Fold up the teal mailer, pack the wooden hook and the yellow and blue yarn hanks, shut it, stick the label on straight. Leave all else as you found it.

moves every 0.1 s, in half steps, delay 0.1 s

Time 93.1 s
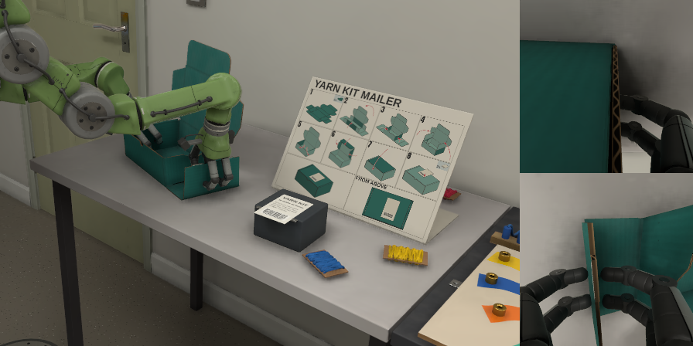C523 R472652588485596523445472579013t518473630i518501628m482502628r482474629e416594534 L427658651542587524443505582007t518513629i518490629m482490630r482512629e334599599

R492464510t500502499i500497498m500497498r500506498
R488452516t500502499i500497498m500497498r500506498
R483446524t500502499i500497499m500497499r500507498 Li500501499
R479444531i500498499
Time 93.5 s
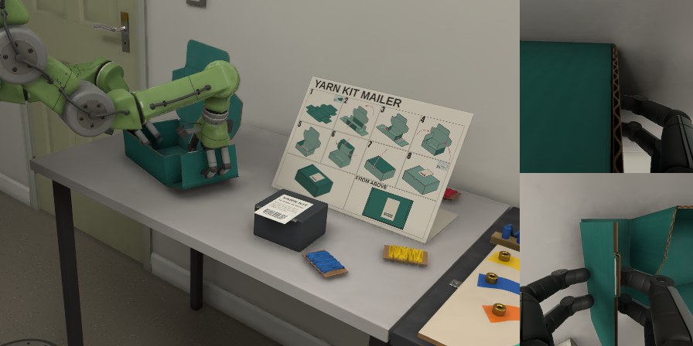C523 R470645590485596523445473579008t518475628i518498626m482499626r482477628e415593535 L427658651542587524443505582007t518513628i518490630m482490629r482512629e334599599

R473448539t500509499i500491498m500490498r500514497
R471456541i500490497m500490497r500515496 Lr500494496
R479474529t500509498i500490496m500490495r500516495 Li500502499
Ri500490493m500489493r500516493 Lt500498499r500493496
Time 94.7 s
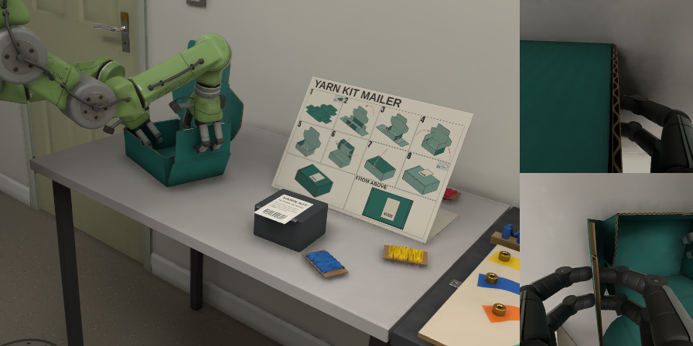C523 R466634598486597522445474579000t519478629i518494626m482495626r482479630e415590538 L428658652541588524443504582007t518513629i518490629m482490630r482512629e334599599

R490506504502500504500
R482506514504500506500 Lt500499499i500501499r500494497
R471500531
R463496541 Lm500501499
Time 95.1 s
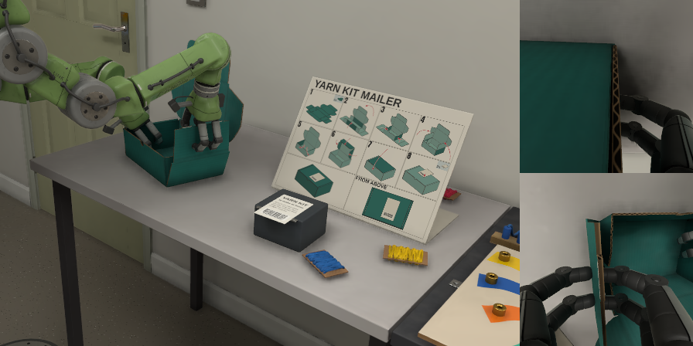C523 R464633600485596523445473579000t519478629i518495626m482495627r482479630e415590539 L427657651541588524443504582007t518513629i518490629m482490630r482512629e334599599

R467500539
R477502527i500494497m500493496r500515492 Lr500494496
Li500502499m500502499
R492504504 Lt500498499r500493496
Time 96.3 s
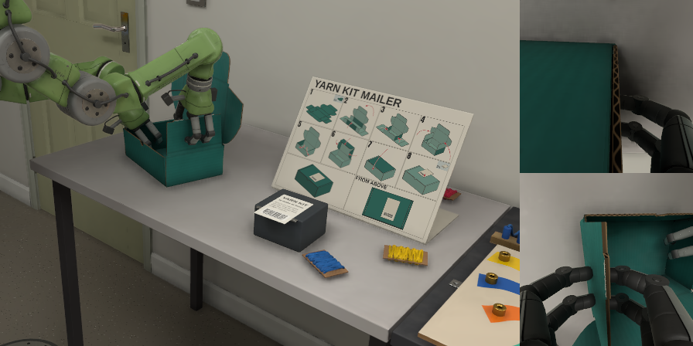C523 R460632606484596523445472579001t519478629i518496627m482496627r482479630e414590542 L427657652541588524443504582007t518513629i518490629m482490630r482512629e334599599

R519512475t500498500i500502501m500502501 Lm500501499
R521516471t500497501i500503501m500502501r500498501
R519516471t500497500i500502500m500502500r500498501 Li500501499r500494496
R519516471t500496500i500505500m500505500r500496501
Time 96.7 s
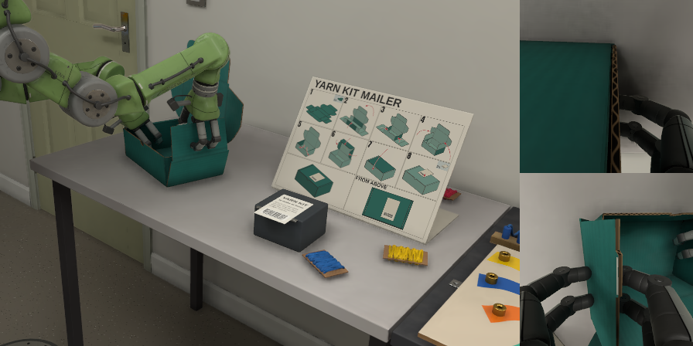C523 R464634601483596522444472578006t519476629i518498628m482498628r482477630e415590540 L427657651541588524443504582007t518513629i518490630m482490630r482512629e334599599

R519510471502500500500t500498501i500514502m500514502r500492501 Lt500499499r500495497
R519498467t499502501i500520502m500520502r500492500
R521486465504500502500t499504501i500517502m500517502r500495500 Li500502499
R523470465504500504500r500501500 Lm500503499r500495497
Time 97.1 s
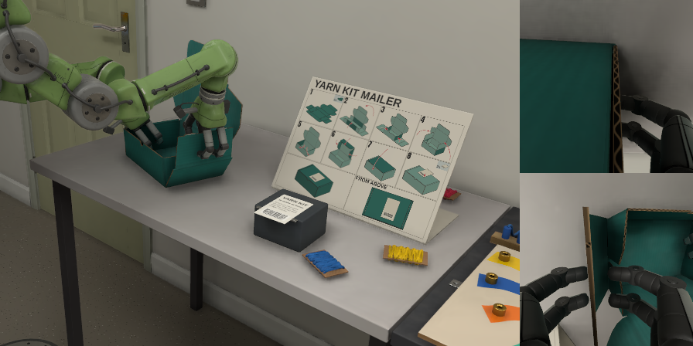C523 R468636596483596523445471578020t519474630i518510629m482510629r482470631e416590537 L428657651541588524443504582007t518513628i518490629m482489630r482511629e334599599

R523460465506500504500t500502500i500505501r500504500
R525458461506500504500r500505500
R527468457504500504500t500502500m500501500r500505500
R531486451504500502500t500502500r500505500
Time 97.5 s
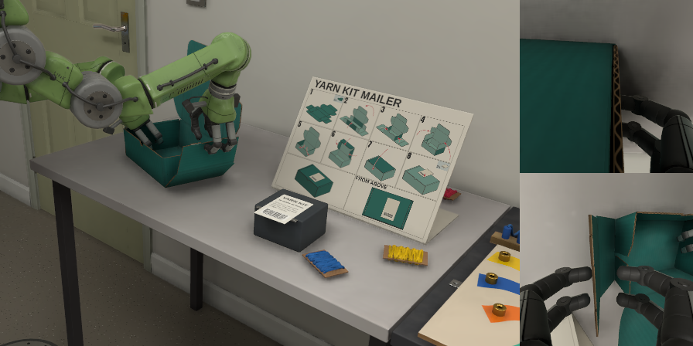C523 R474628587480594528446466577027t518477630i518520630m482520630r482473631e420588534 L428657651541588524443505582007t518513628i518490629m482489630r482511629e334599599

R533506445504500502500r500505500
R532516441r500505500
R532518441500500502500
R532520443500500502500
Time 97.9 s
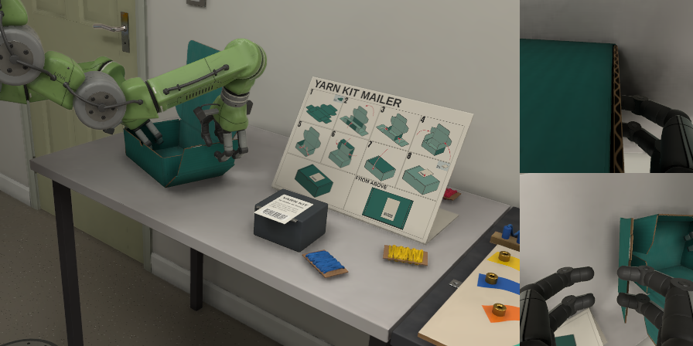C523 R481629576479593530446463576025t518479630i518520631m482520630r482478630e423587530 L428657651541588524443505582007t518513628i518490629m482489630r482511629e334599599

R531518447502500500500
R523514459502500500500
R513508474
R506502486
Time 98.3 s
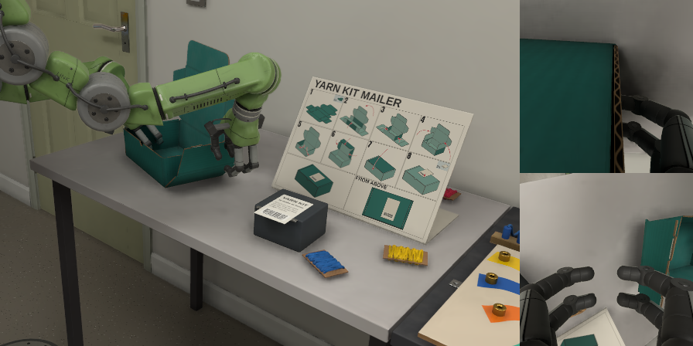C523 R487633566477592531447461575025t518479630i518520631m482520630r482480630e427586526 L428657651541588524443505582007t518513628i518490629m482489630r482511629e334599599

hold
hold
hold
hold
Rr500504501
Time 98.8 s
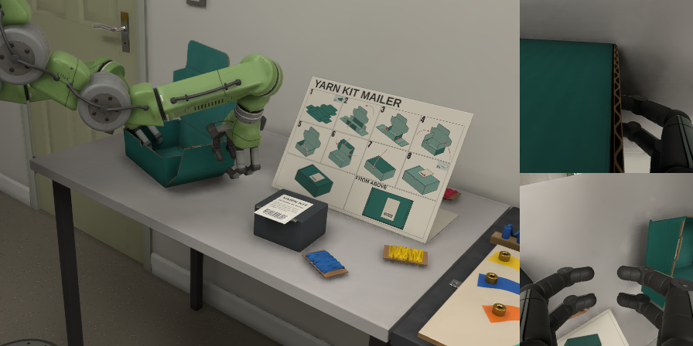C523 R487633565478592531447462575025t518479630i518520631m482520630r482480630e427586526 L428658651541588524443505582007t518513628i518490629m482489630r482511629e334599599

hold
Rr500504501
Rr500502502
hold
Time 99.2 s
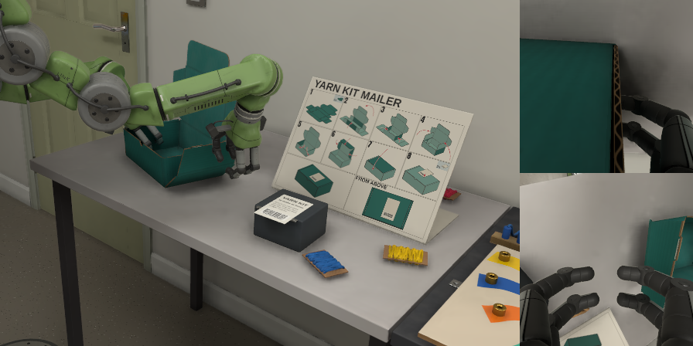C523 R487633565478592531447462575025t518479630i518520631m482520630r482484632e427586526 L428658651541588524443505582007t518513628i518490629m482489630r482511629e334599599

Rr500500502
Rr500499502
Rr500498502
Rr500498502
Rr500498502
Rr500498502
Rr500498502 Lr500496498
R496500502r500498502
R488500510r500498502
R476504519r500498502
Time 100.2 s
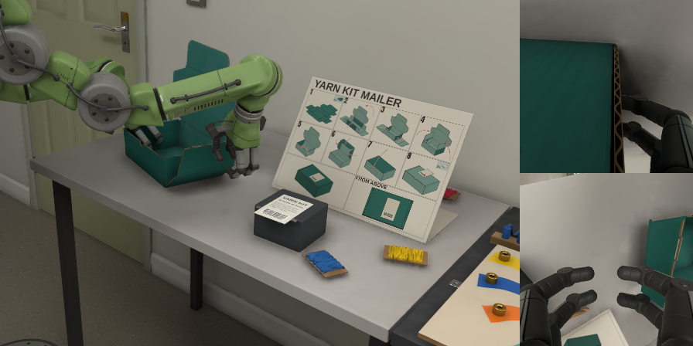C523 R487633565478592531447462575025t518479630i518520631m482520630r482479638e427586526 L428657651541588524443505582007t518513628i518490629m482489630r482511629e334599599

R471522527500502500500r500498502
R469546529502502502500r500498502
R475564527506502502500r500498502
R481568523506502504500r500498502
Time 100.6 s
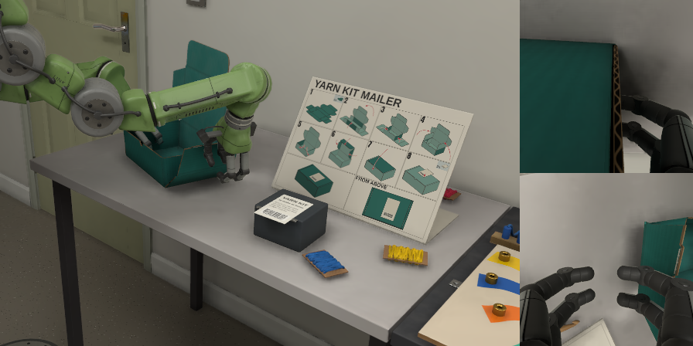C523 R481640571477592532447461575025t518479630i518520631m482520630r482477641e423589527 L428657651541588524443505582007t518513628i518490629m482489630r482511629e334599599

R477558529506500504500r500498502
R471540539504500502500r500497502
R463510549504500500500r500497502
R459482555r500497502
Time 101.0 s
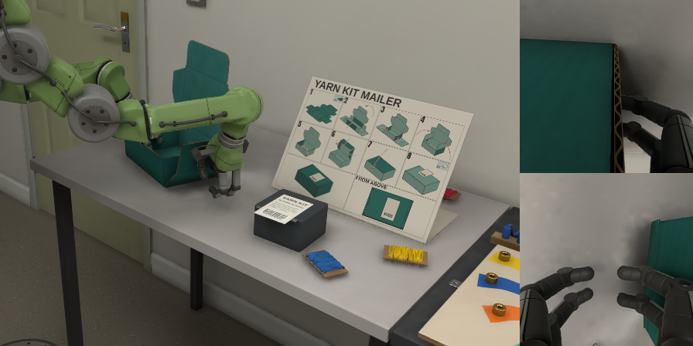C523 R476651578475590535449457574025t518479630i518520631m482520630r482473643e420593528 L428658651541588524443505582007t518513628i518490629m482489630r482511629e334599599

R458466557r500497502
R458464557r500497501
R459466555r500497501
R463472549r500497501
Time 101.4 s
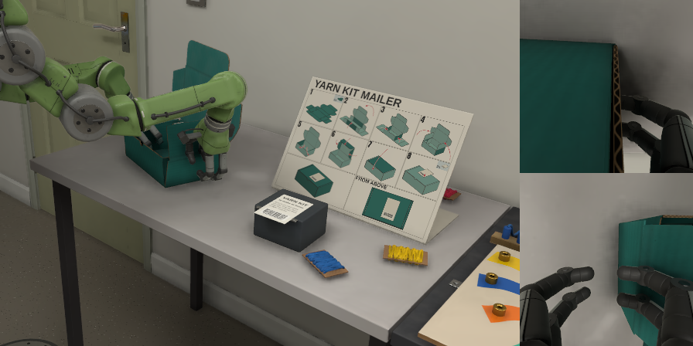C523 R468645590475590536449457574025t518479630i518520631m482520630r482470645e416594531 L428657651541588524443505582007t518513628i518490629m482489630r482511629e334599599

R467480543
R471488539r500499501
R473496537500500500500
R475502533496502496500i500502501
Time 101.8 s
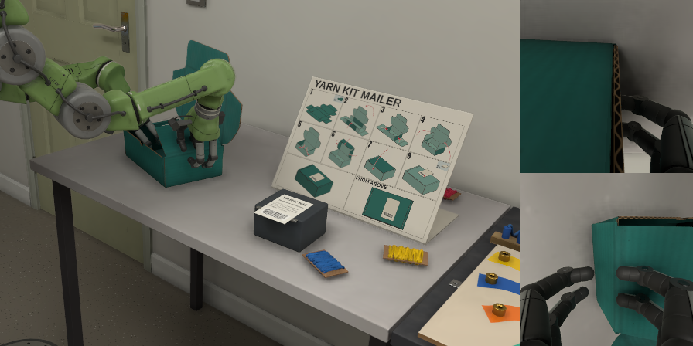C523 R462641599475590536449456574023t518479630i518518629m482519629r482467646e414594534 L427657651541588524443504582007t518513629i518490629m482490630r482512629e334599599

R483514520490502484500i500504502m500503502
R488526510483504474500
R492534502481506468500i500505504
R496536500483506464500i500503503m500501501
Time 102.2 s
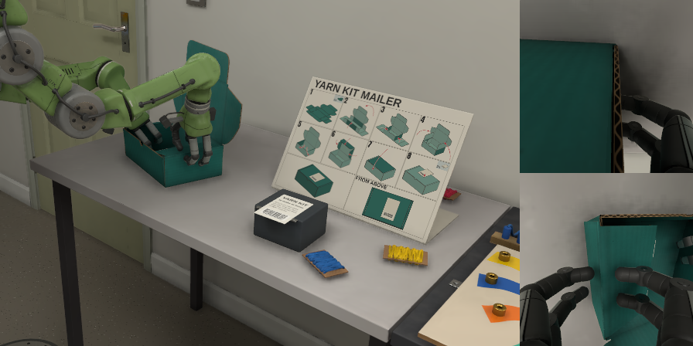C523 R459643603485594530446466577022t518479630i518517627m482519630r482467647e410595536 L427657651541588524443505582007t518513629i518490629m482490630r482512629e334599599

R498534498489504462500
R500530496497504462500
R500526494505506462500
R500524494513506464500
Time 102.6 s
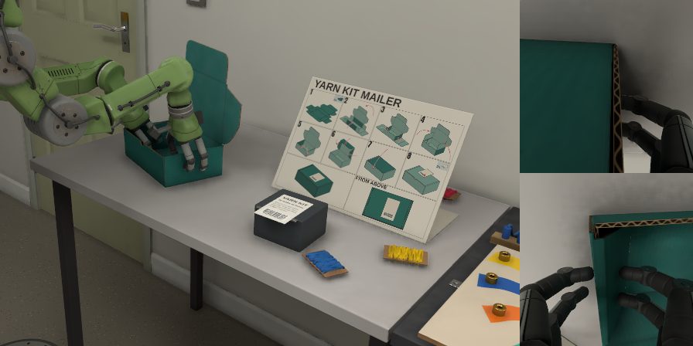C523 R459649604513596523443488581027t518479630i518522630m482521631r482467647e401598533 L427657651541588524443505582007t518513628i518490629m482490630r482512629e334599599

R500518496515504470500
R500516496513502476500i500500501
R502522496509500480500
R502530496508500484500i500501502
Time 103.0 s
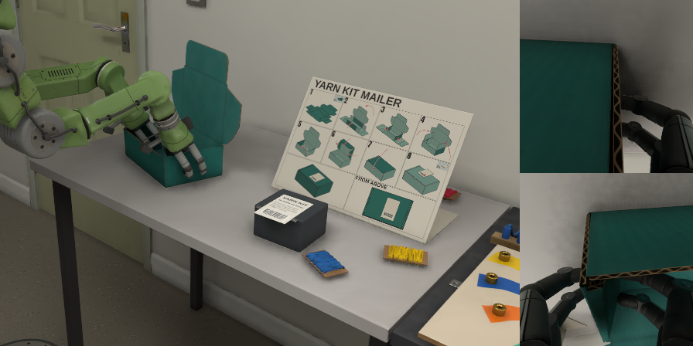C523 R460653604532589531444492582028t518479630i518523631m482521631r482467647e392602525 L427657651541588524443505582007t518513628i518490629m482490630r482512629e334599599

R500532496502500490500i500501501
R500528496498500494500i500501501
R500526498498500496500i500501501 Lt501499500
R500528496498500498500
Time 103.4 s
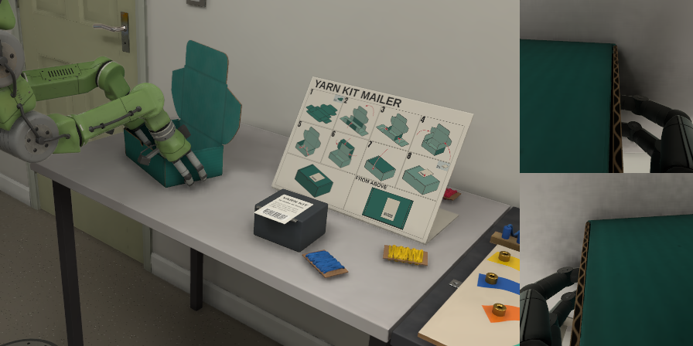C523 R460657604538587533443494582030t518479630i518525632m482521631r482467647e389603522 L427657651541588524443505582007t518513628i518490629m482489630r482512629e334599599

R500534494496500498500i500502502 Lt500499500
R500536494498502496500
R500538494498502496500i500502502 Lm499502499
Li499501499
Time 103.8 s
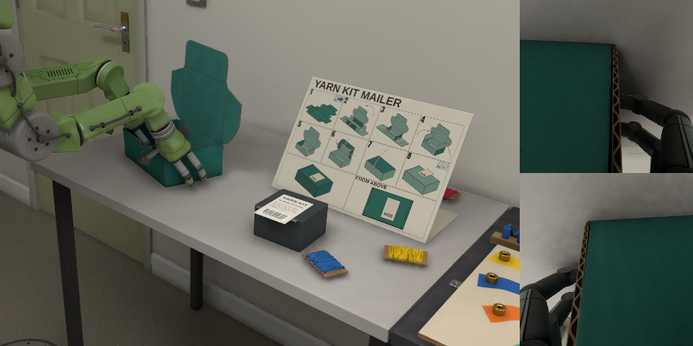C523 R460658604538587532443495582031t518479630i518526632m482521631r482467647e390603523 L427657651542588524443504582007t518513629i518490629m482490630r482512629e334599599

Lt500500499m499501499
R500536494
R500524494500502496500 Lr499496498
R500510494 Lt500499500m499502499r499495497
R500498494502502496500 Li499502498m499503498
R500488496 Lt500498500
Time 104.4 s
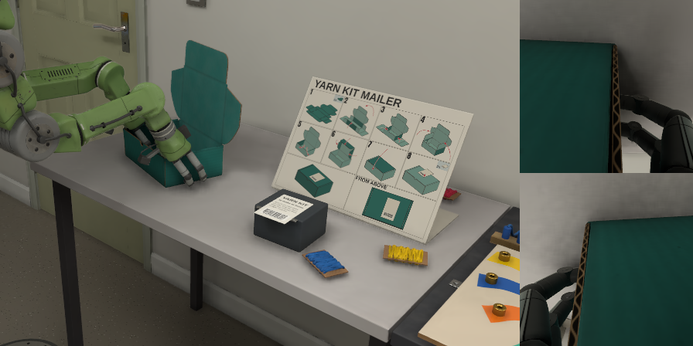C523 R460658604537587531443495582031t518479630i518526633m482521631r482467647e390603523 L427657651541588524443505582008t518513628i518490629m482489630r482512629e334599599

R502488496 Li499503498r499495497
Lt500499499m499504498
R500496498
Li499502499m499503498
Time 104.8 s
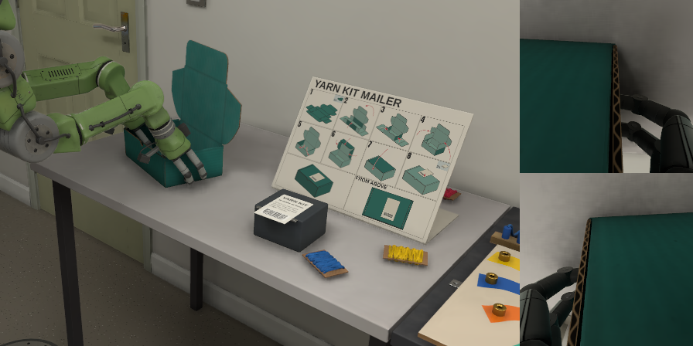C523 R460656604538587532443495582034t518479630i518529635m482522631r482467647e389603522 L428658651541588524443504582007t518512629i518490629m482489630r482511629e334599599

R500498498t500499500i500506500m500499499r500492496
R500496496t500505500r500497488
R502492494t500508500r500503485
R502494494t500508500r500507488
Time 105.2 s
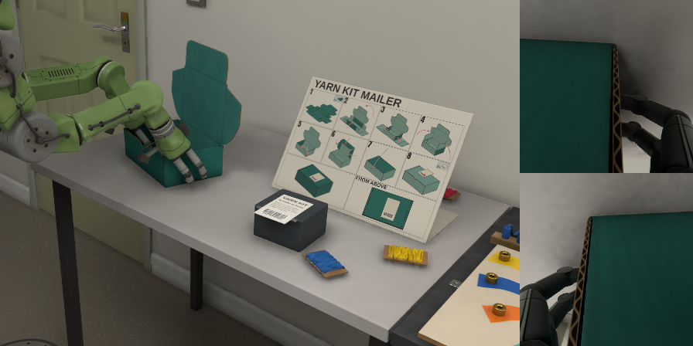C523 R460656603539586532443495582037t518480630i518533635m482523632r482464642e389603522 L428658651541588524443505582007t518513628i518490629m482489630r482511629e334599599

R502498496t500493500m500498499r500509495
R502502496m500498499r500509498
Rr500512500
R500502496t500496500m500498499r500512500
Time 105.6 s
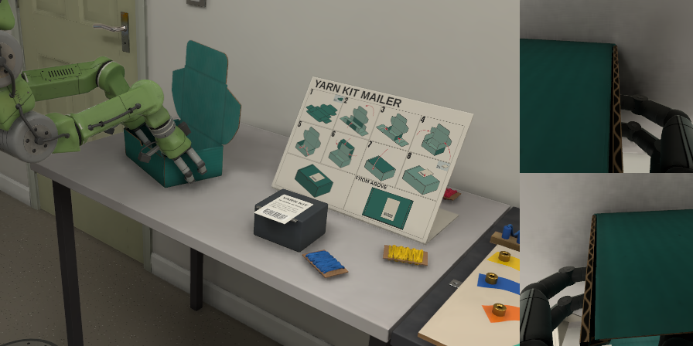C523 R461655603539586532443495582040t518478631i518535635m482524632r482474631e389603522 L428658651541588524443505582007t518513628i518490629m482489630r482511629e334599599

R500504496r500512500 Lm500504498
Rt500505497i500490497m500490495r500505496
Rt500511495i500480493m500481491r500509492
Rt500514493i500474489m500476487r500514488
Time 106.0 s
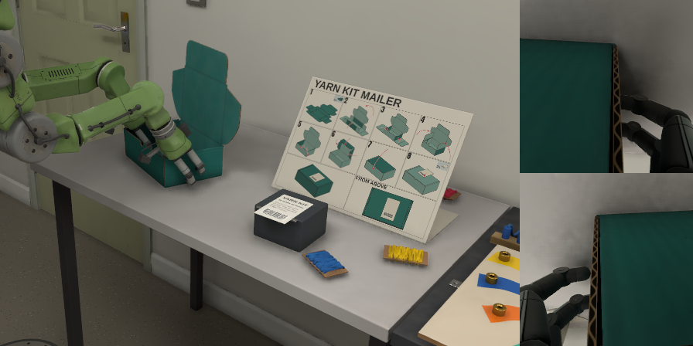C523 R461656602539586532443495582044t518475631i518534634m482524631r482486631e389603522 L428658651541588524443505582007t518512628i518490629m482489630r482511629e334599599

R500500498i500481492m500478488r500514490 Li500503499
Rt500505498i500485494
Ri500493497m500486492r500513492
Rt500502500i500498500m500489494
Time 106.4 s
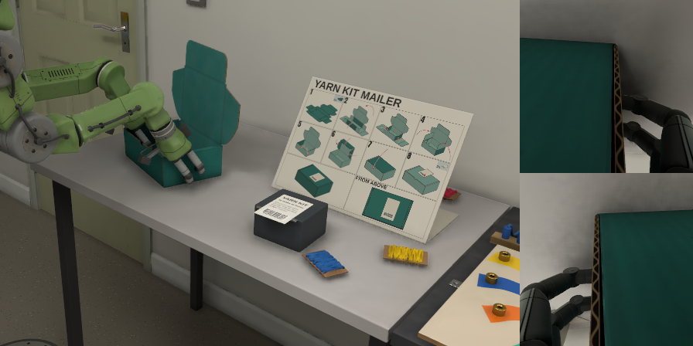C523 R461656602539586532443495582013t518487625i518516629m482514627r482487627e389603521 L428658651541588524443505582007t518512628i518489629m482489630r482510629e334599599

Ri500499501r500512493
Rt500501500i500499500m500492496r500509495
R496498504m500497499r500503499
R494500506t500500499i500499499m500499500r500500499
Rr500500499
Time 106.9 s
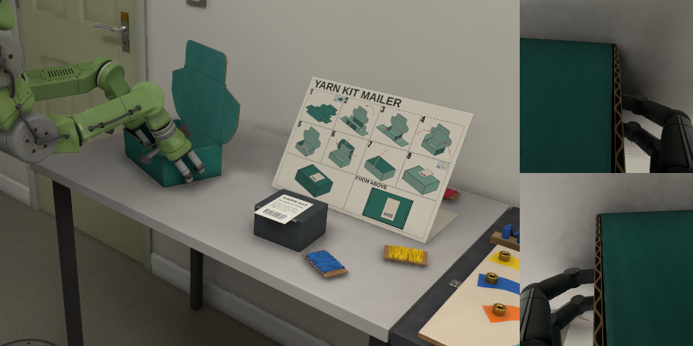C523 R461656602539587532443495582011t518488626i518514629m482513627r482488627e389603522 L427657651542588524443505582007t518513628i518490629m482489629r482511629e334599599

Rt500501499m500500499r500501499
Rt500501500
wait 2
R500498498t500498505i500497502m500499504r500496504
R502496496
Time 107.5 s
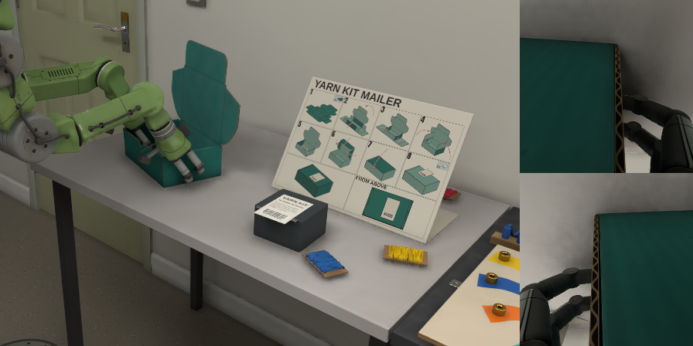C523 R461656603538587532443495582012t518486626i518514629m482513627r482487627e389603522 L427658651541588524443505582007t518513628i518490629m482489629r482511629e334599599

Ri500502502m500498503
Rt500502500i500497498m500498499r500504499
Rt500508495i500488492m500490493r500513493
Rt500513492i500481487m500483488r500520488
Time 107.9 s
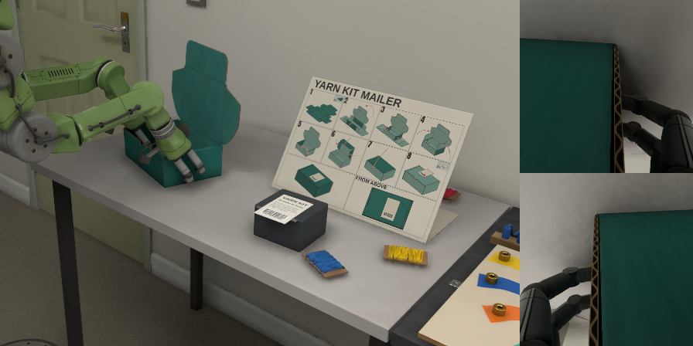C523 R461656603539586532443495582011t518486630i518513630m482512630r482485630e389603522 L427658651541588524443505582007t518513628i518490629m482489629r482511629e334599599

Rt500513492i500480487m500482487r500518488
Rt500511494i500484490m500484490r500516490
Rt500510495i500485491m500485491r500515491
hold
R498500498t500508495i500487492m500487492r500513492 Lt500499500i500501499m500502499r500497498
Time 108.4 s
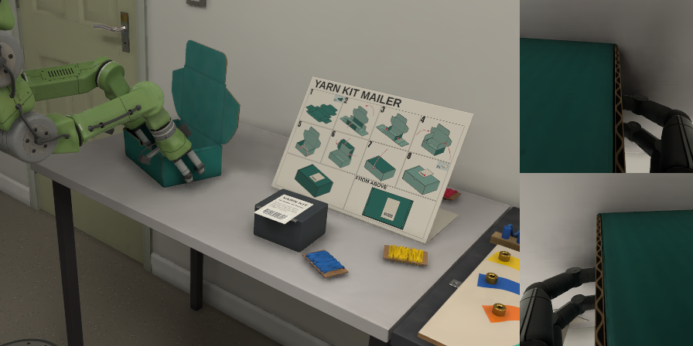C523 R461656602539587532443495582005t518489629i518509628m482510628r482489628e389603522 L427657651542588524443505582007t518513628i518490629m482489629r482511629e334599599

R498506498t500507495i500488493m500489493r500511493 L500498502t500499500i500501500m500501500r500499500
R496512498502502500500t500506496i500490494m500490494r500510494 L500496502t500501500i500499500m500499500r500501500
R496518498t500506497i500490495r500509495 L500492504t500502500i500499500m500499500r500501500
R494522498500502502500i500491495m500491495 L502488504t500503500i500498500m500498500r500502500
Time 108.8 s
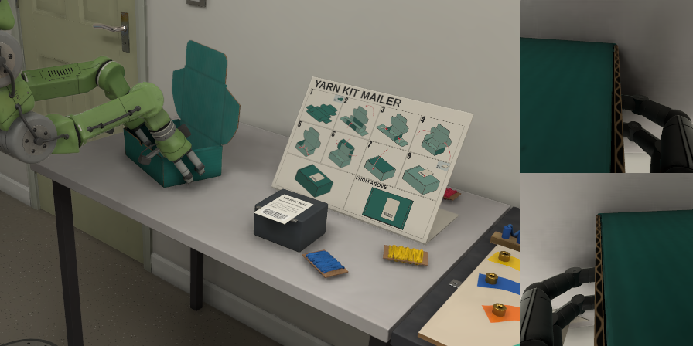C523 R461656602539586532443495582005t518488628i518509628m482510628r482489628e389603522 L427657651542588524443505582008t518513629i518489630m482488630r482512629e334599599

R494524498i500490495m500490494r500510495 L502488504t500503500i500498500m500498500r500503500
Rt500507497i500489494 L502486504500502500500t500505500i500493500m500493499r500506500
Ri500489493m500489493r500511494 L500478504498502504500t500510501i500487500m500488500r500512501
L502466504494500510500t500515502i500483500m500484500r500516501
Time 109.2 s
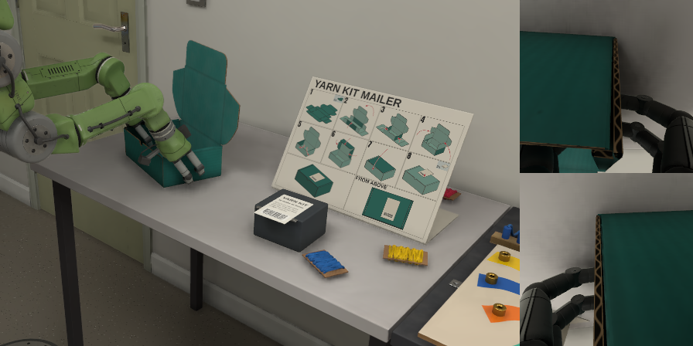C523 R461657603539586532444495582005t518488628i518509628m482510628r482488628e389603522 L428654652542588524444504583018t518518629i518484630m482483630r482516629e335599599

L504442502491500520500i500487501m500488501r500513501
Rt500508496i500488493m500488493r500512494 L506422500489502528500t500506502
L520414487483502528500m500497500
L537424471479502529500
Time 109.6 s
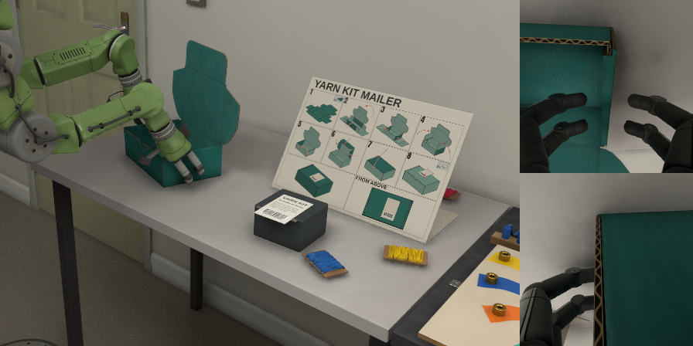C523 R461657603539586532444495582005t518488628i518509628m482510628r482488628e389603522 L428642652529594518444501583046t518532631i518470631m482470631r482530630e342595603

L559446452475502523500t500500499i500499500m500499500
L574470438474502515500
L580484432474502509500
L580486430474502507500
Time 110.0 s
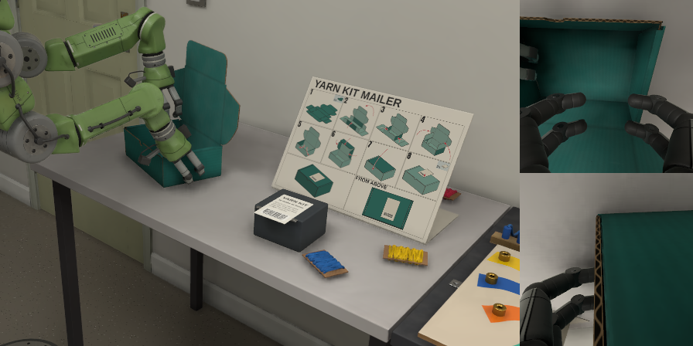C523 R461657603539586532444495582005t518488628i518509628m482510628r482488628e389603522 L440632641515599501444508583047t518532631i518469631m482469630r482531630e360586610

L578486428476502507500
L576492426480502505500
L574500422486500502500
L572506422490500500500
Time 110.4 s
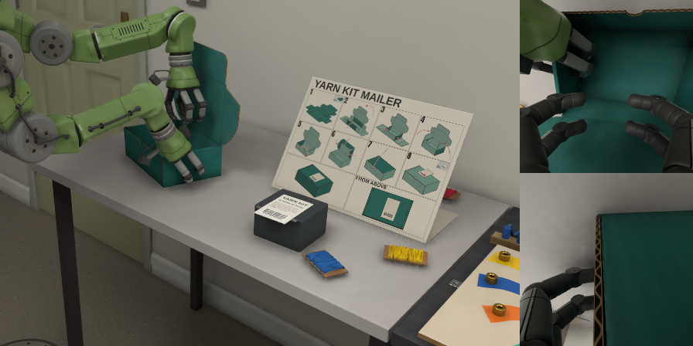C523 R461657603539586532444495582005t518488628i518509628m482510628r482488628e389603522 L457630625510598485444518581047t518532631i518469631m482469631r482531630e376578611

L568510420
L564512420
L552514433500500498500
L537516453
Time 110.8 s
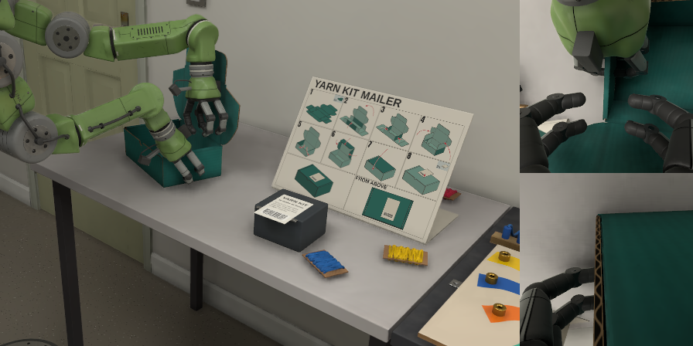C523 R461657603539586532444495582005t518488628i518509628m482510628r482488628e389603522 L471632608509598482444520581047t518532631i518469631m482469631r482531630e388572606

L519524475
L508530490
L502530500
L498530502
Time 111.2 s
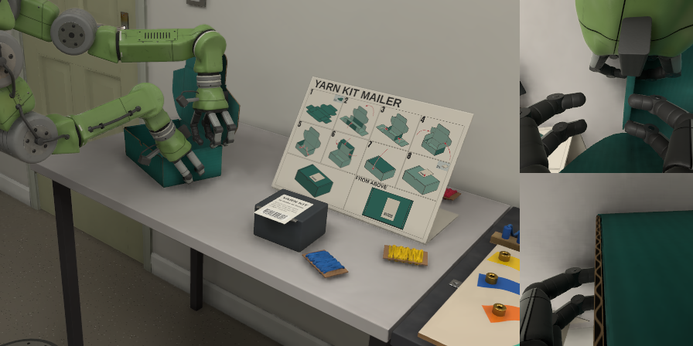C523 R461657603539586532444495582005t518488628i518509628m482510628r482488628e389603522 L474636603509598483444520581047t518532631i518469631m482469631r482531630e392569604

L498528502
L498528502r500501501
L498528500
Lt500502503r500504504
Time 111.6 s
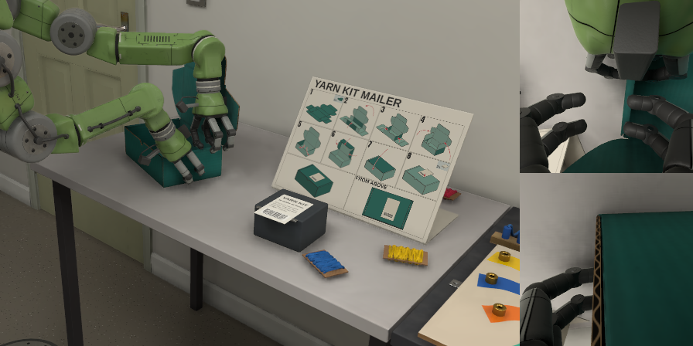C523 R461657603539586532444495582005t518488628i518509628m482510628r482488628e389603522 L475640603510598483444520581045t518530628i518469631m482469631r482529628e393569604

Lt500502504
Lt500503505r500505505
Lr500506506
Lt500504505
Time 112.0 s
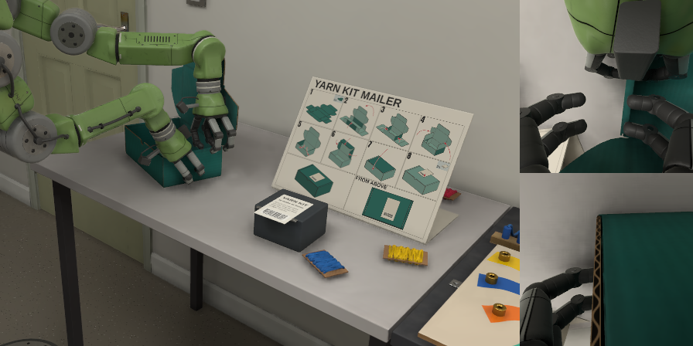C523 R461657602539586532444495582005t518489628i518509628m482510628r482488628e389603522 L475640603510598484444519581045t518530628i518469631m482469631r482529628e393569603

Lt500504505r500507506
Lt500504505r500507506
Lt500504505r500508505
Rt500506497i500490494m500490494r500510495 Lr500508505
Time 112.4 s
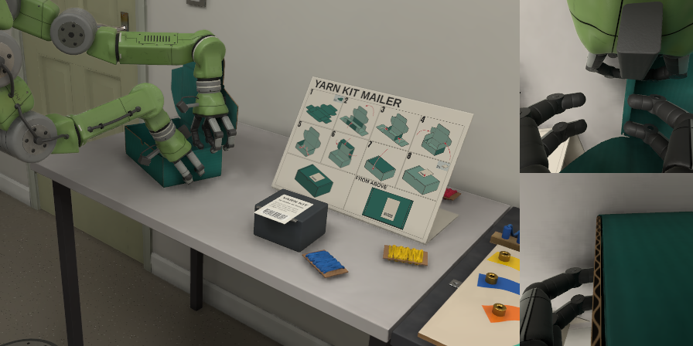C523 R461657602539586532444495582005t518489628i518509628m482510628r482488628e389603522 L475639603510598484444519581046t518531630i518469631m482469631r482530630e393569603

R494522498t500502499i500495498m500496498r500504498 Lt500503505r500508505
R494524498t500499500i500500501m500500501r500500501 Lr500508505
R494528498t500499500i500501500m500501500r500499500 Lr500508505
R496532496t500498500i500502500m500502500r500498500 Lt500503504r500508505
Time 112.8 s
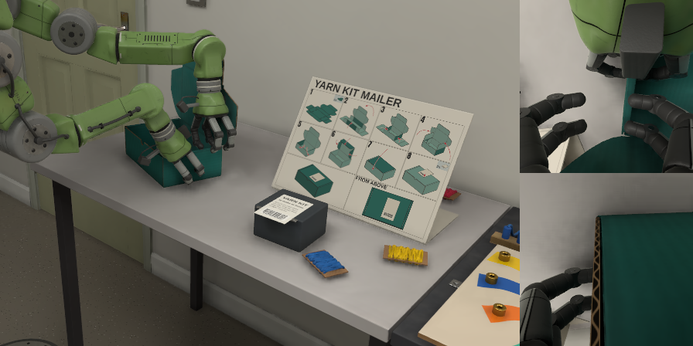C523 R461657603539586532444495582006t518487628i518509629m482510629r482488628e390603522 L475639603510598484444519581047t518532631i518469631m482469631r482531630e393569603

R496534496t500498500i500503500m500503500r500498500
R498536496t500496501i500506500m500505500r500496500 Lr500509504
Rt500492503i500509501m500508501r500492502
Rt500494502m500507501
